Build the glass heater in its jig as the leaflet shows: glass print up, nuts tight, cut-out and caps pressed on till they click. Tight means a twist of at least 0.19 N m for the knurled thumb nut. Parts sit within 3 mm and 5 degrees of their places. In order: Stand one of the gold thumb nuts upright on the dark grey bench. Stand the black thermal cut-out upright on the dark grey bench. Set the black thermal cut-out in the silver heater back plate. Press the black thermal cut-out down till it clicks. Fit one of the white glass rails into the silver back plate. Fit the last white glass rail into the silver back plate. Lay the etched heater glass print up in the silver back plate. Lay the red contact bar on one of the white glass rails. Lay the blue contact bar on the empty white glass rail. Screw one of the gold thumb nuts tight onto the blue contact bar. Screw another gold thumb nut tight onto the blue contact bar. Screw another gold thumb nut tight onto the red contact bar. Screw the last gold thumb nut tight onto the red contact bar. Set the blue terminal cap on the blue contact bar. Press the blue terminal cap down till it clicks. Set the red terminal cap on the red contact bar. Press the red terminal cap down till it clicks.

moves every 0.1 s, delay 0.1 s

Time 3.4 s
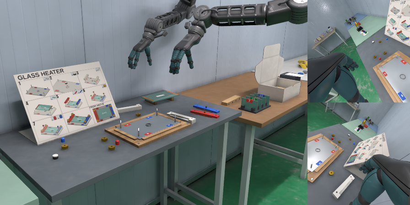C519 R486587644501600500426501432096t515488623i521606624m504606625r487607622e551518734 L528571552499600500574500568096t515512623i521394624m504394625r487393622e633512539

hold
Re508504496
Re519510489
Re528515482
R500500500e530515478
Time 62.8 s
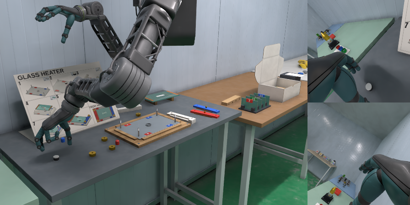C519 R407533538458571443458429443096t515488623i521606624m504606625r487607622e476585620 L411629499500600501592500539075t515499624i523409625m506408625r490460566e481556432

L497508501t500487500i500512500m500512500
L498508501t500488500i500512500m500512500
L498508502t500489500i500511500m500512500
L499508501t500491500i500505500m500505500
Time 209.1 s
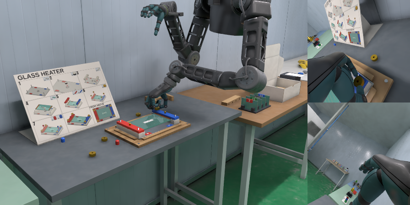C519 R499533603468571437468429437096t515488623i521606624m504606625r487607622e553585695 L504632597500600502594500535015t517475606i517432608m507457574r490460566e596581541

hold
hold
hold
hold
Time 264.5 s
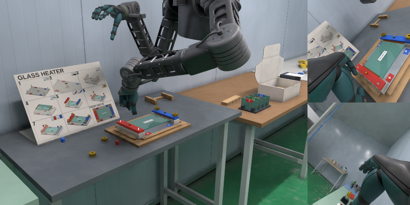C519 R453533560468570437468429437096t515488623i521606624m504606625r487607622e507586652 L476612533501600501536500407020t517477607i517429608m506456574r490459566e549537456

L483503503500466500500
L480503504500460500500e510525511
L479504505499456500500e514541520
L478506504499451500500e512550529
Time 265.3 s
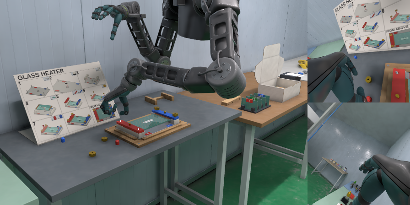C519 R453533560468571437468429437096t515488623i521606624m504606625r487607622e508585652 L459616536500600501600500502020t517477607i517429608m506456574r490459566e553563472

L480517503498444500500e477542566
L485519503498449500500
L491518502498457500500
L496515501499467500500
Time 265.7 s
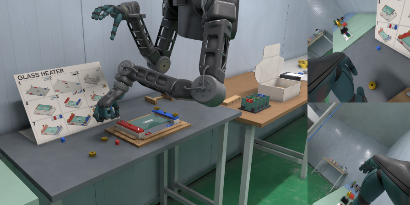C519 R453533560468571437468429437096t515488623i521606624m504606625r487607622e508585652 L452623537500600500572500569020t517477607i517429608m506456574r490459566e546580497

L499511501499477500500
L500506500499487500500
hold
hold
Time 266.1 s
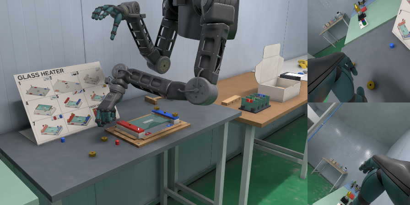C519 R453533560468571437468429437096t515488623i521606624m504606625r487607622e507585652 L451627537499600499549501587020t517477607i517429608m506456574r490459566e542584510

hold
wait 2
L501501500
hold
hold
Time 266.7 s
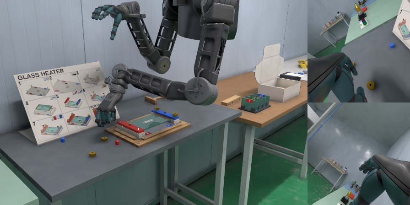C519 R453533560468571437468429437096t515488623i521606624m504606625r487607622e508585652 L451627537500600499550501587020t517477607i517429608m506456574r490459566e542584510

hold
L496506499501500500500
L492513498
L492519498
L494522499e496500501
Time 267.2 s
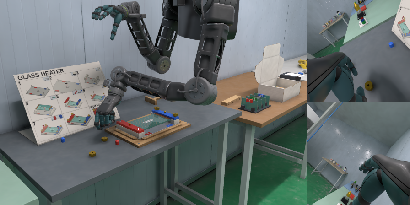C519 R453533560468571437468429437096t515488623i521606624m504606625r487607622e508585652 L449631537500600500550500587020t517477607i517429608m506456574r490459566e541584511

L498525499501499500500
L499525499
L500522500500500500500
L500517501
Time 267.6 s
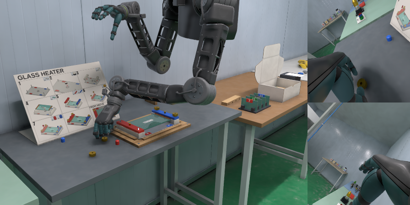C519 R453533560468571437468429437096t515488623i521606624m504606625r487607622e507586652 L448641537500600501549499587020t517477607i517429608m506456574r490459566e540585512

L500509500
hold
hold
hold
L500500500t500495500i501506500
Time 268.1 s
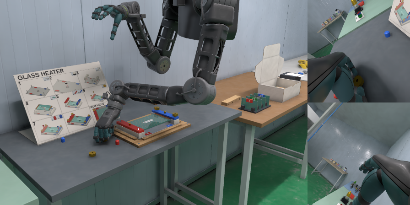C519 R453533560468570437468429437096t515488623i521606624m504606625r487607622e507586652 L448644537500600500549500587020t517477607i517429608m506456574r490459566e540585513

hold
Li501506500
Li500506500
Lt500499500i500506500
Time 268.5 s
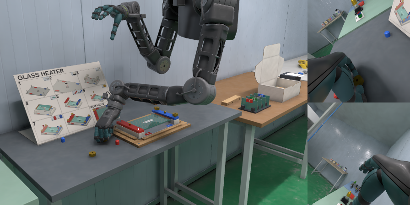C519 R453533560468571437468429437096t515488623i521606624m504606625r487607622e507586652 L448644537500600500549500587012t517473607i517435608m506456574r490459566e541585513

Lt500502499i500501499
Lt500499499i500502498m500500499r500500499
Lt501496498i501504497m500500497r500500497
Lt501495498
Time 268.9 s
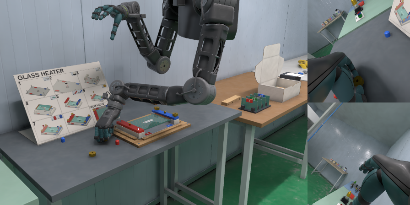C519 R453533560468571437468429437096t515488623i521606624m504606625r487607622e507586652 L448644537500600500549500587012t517474606i518437608m507456573r490459565e541585513

Lt500494498i501507498m500500497r500500497
Lm500500497r500500497
L500497500m500500497
L500493500i501508497m500500497r500500497
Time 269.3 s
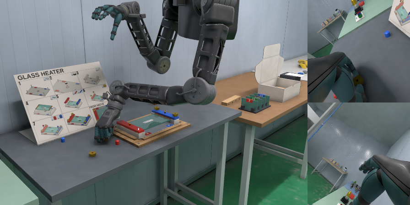C519 R453533560468571437468429437096t515488623i521606624m504606625r487607622e507586652 L448644537500600500549500587010t517471607i518437608m507456569r490459561e540585513

L500487500
L500481500m500500497r500499497
L501470502
L503459505500501500500m500500497r500499498e497498494
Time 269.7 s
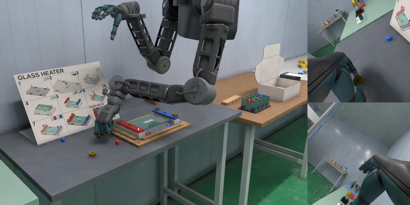C519 R453533560468570437468429437096t515488623i521606624m504606625r487607622e507586652 L449638537500600500549500587010t517471607i518437609m507456566r490459558e541585512

L508451515e497498497
L516452526500502500500e498500504
L525469541m500499499r500499499e503504515
L530491548500502499500e507506521
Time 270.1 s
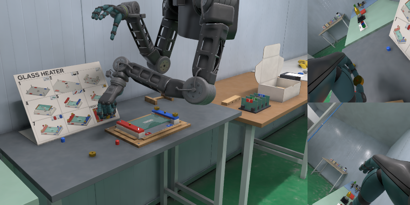C519 R453533560468570437468429437096t515488623i521606624m504606625r487607622e508585652 L455618547499600501551500586010t517471607i518437609m507456563r490458556e541585513

L526512542e510506519
L518523529500501500500
L509524514
L503519505
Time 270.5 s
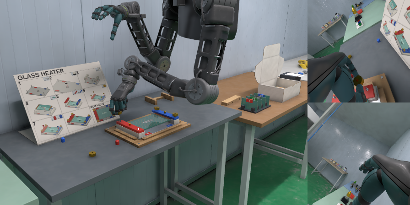C519 R453533560468571437468429437096t515488623i521606624m504606625r487607622e507585652 L463624559500600500552500585010t517471607i518437609m507455563r490457556e544586519

L500510500
L500504499
hold
L500500500
L500500500
